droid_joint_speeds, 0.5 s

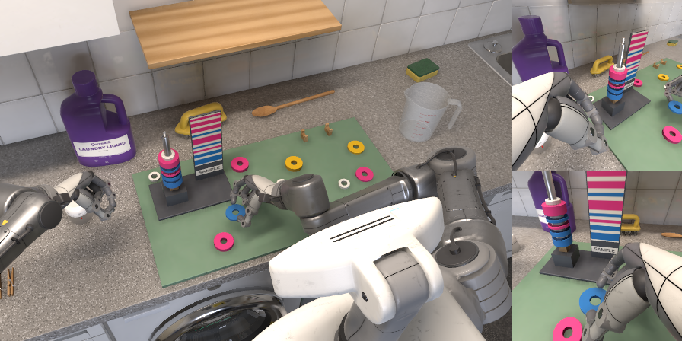R joints 50 51 -76 133 12 -66 122, 545 -29 87, 7 57 -82, 99 -13 0, 24, tips 15 21 122, 17 75 123, 7 47 75, -11 44 66. L joints 56 82 -57 117 106 -38 28, 595 240 184, -23 -53 -82, -92 40 0, 0, tips 18 -43 122, 20 -56 124, 7 -47 73, -10 -44 65. Torso joints 792. Camera -78 221 1054, 57 -28 -77, -41 -91 3

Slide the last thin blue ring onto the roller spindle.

[0.47, -0.27, 0.20, -0.09, 0.45, -0.57, 0.24, 0.92, 0.000, 0.000, 0.000, 0.000, 0.000, 0.000, 0.000, 0.000, -0.008, 0.000, 0.003, -0.009, 0.00, 0.00, 0.00, 0.01, 0.00, 0.00, 0.00, 0.99, 0.000, 0.000, 0.000, 0.000, 0.000, 0.000, 0.000, 0.000, 0.000, 0.000, 0.000, 0.000, -0.001]
